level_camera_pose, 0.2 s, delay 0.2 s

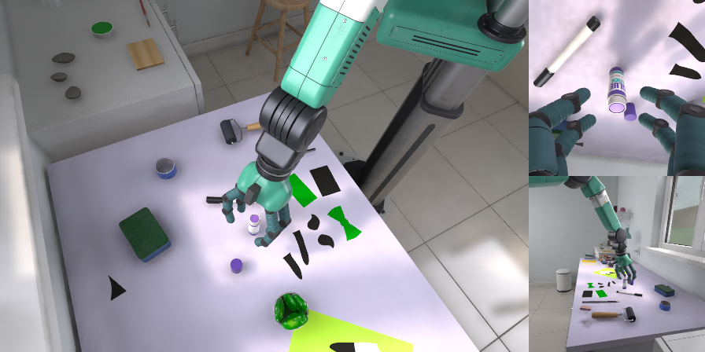R 6 560 220, -21 94 -26, 78 0 -63, 57, tips 18 -38 147, 18 35 147, -18 35 147, -18 -35 147. Camera 625, 5 86 51, 100 -6 0
R502640305479594474578500437057t500500500i500500500m500500500r500500500

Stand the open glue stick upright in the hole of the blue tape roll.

R501642304479594473578500437021t500521500i500481500m500481500r500519500
